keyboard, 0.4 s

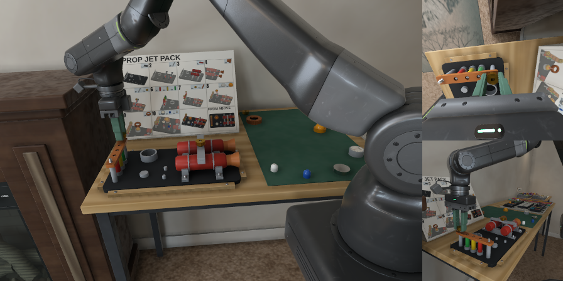R -282 337 731, 0 100 0, -3 0 100, 25. Camera 1229, -2 45 89, 100 4 0

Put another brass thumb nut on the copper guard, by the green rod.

> w1 e45 x25
